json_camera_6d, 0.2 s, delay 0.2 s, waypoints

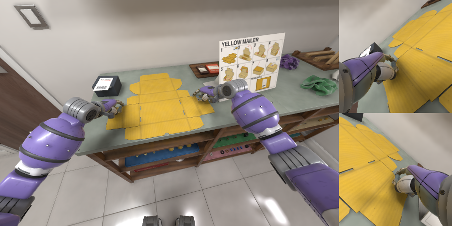R 183 -61 646, -5 56 83, -41 -77 49, 0, tips 33 78 94, 29 111 121, 5 40 64, -10 38 59. L -270 11 586, 0 55 83, 0 83 -55, 0, tips 32 -78 94, 28 -112 120, 6 -40 64, -10 -38 59. Base. Head 0 50. Camera 1317, 0 -64 -77
{"right": {"position": [0.183, -0.061, 0.646], "rotation": [-0.912, 0.316, -0.263, -0.408, -0.769, 0.493], "gripper": 0.000, "thumb": [0.033, 0.078, 0.094], "index": [0.029, 0.111, 0.121], "middle": [0.005, 0.040, 0.064], "ring": [-0.010, 0.038, 0.059]}, "left": {"position": [-0.270, 0.011, 0.586], "rotation": [1.000, 0.002, 0.004, 0.001, 0.835, -0.551], "gripper": 0.000, "thumb": [0.032, -0.078, 0.094], "index": [0.028, -0.112, 0.120], "middle": [0.006, -0.040, 0.064], "ring": [-0.010, -0.038, 0.059]}, "base": [0.000, 0.000, 0.000], "head": [0.000, 0.874]}

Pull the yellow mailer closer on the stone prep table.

{"right": {"position": [0.193, -0.022, 0.614], "rotation": [-0.912, 0.316, -0.262, -0.409, -0.758, 0.508], "gripper": 0.000, "thumb": [0.033, 0.078, 0.095], "index": [0.029, 0.107, 0.122], "middle": [0.005, 0.040, 0.064], "ring": [-0.010, 0.037, 0.060]}, "left": {"position": [-0.260, 0.051, 0.554], "rotation": [1.000, -0.003, -0.004, 0.000, 0.830, -0.558], "gripper": 0.000, "thumb": [0.033, -0.078, 0.095], "index": [0.029, -0.106, 0.122], "middle": [0.006, -0.040, 0.064], "ring": [-0.010, -0.038, 0.059]}, "base": [0.000, 0.000, 0.000], "head": [-0.005, 0.871]}
